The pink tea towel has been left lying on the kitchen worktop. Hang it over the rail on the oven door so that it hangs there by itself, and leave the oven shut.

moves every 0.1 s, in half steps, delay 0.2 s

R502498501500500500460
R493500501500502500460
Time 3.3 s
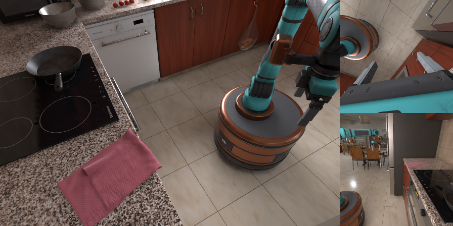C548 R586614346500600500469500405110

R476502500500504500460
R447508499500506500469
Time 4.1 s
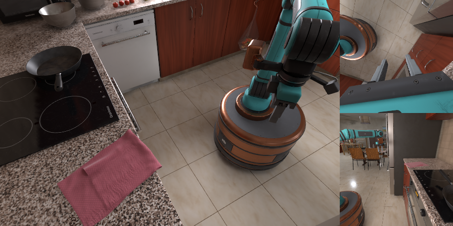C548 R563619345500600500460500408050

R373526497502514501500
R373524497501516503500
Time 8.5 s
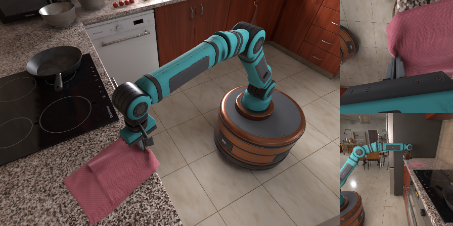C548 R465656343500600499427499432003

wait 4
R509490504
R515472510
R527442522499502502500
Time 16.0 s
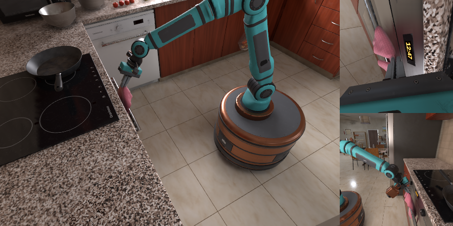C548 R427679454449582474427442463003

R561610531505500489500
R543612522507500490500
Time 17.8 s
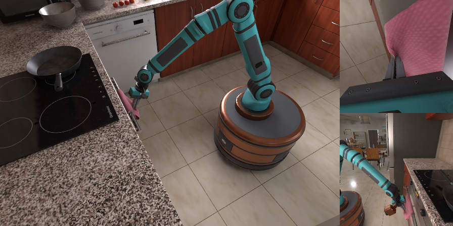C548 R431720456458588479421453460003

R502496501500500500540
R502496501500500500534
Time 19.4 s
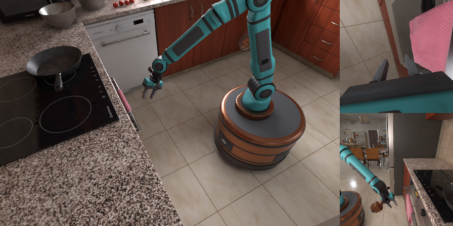C548 R456710468458588478422453460044

hold
hold
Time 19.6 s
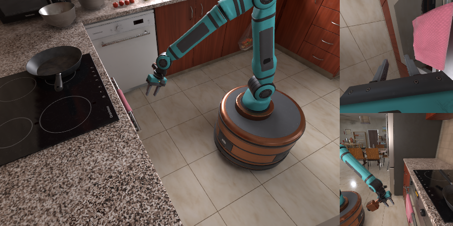C548 R459708470458588478422453460044

hold
hold
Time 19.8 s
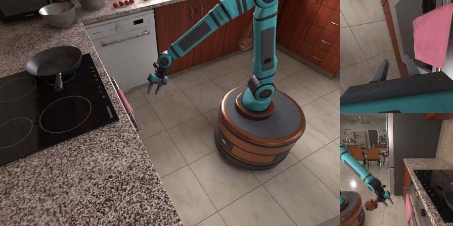C548 R460707471458588479421453460044

hold
hold
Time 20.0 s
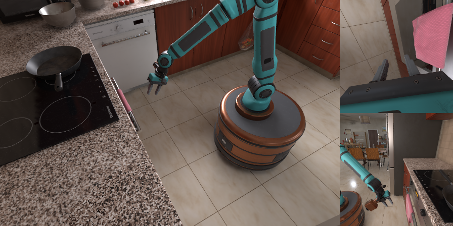C548 R460707471458588479421453460044

hold
hold
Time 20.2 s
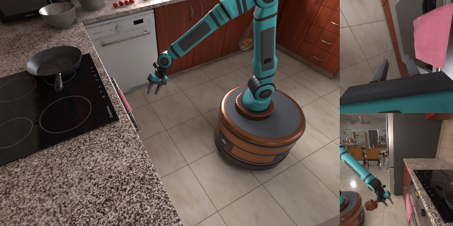C548 R460707471458588479421453460044

hold
hold
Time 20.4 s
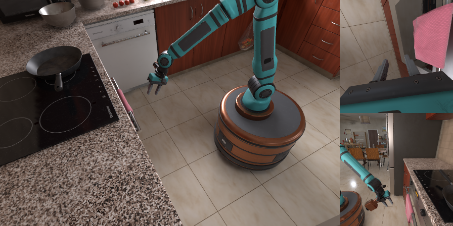C548 R460707471458588479421453460044

hold
hold
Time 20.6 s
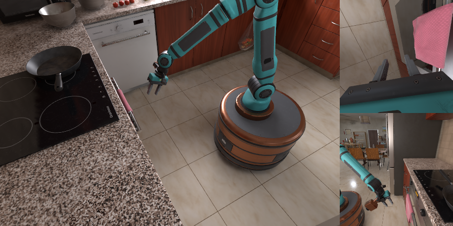C548 R460707471458588479421453460044

hold
hold
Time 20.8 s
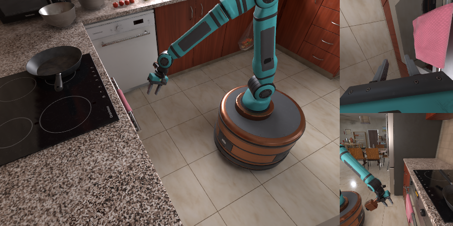C548 R460707471458588479421453460044

hold
hold
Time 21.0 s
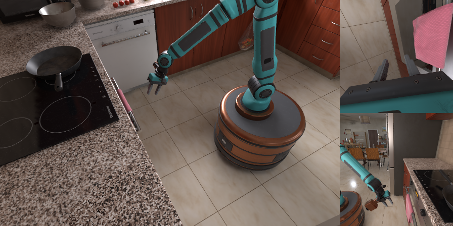C548 R460707471458588479421453460044

hold
hold
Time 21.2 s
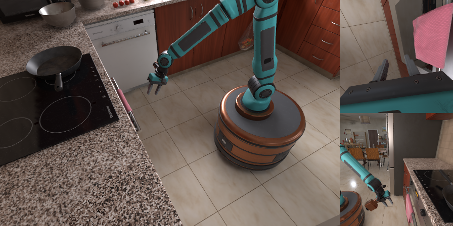C548 R460707471458588479421453460044

done
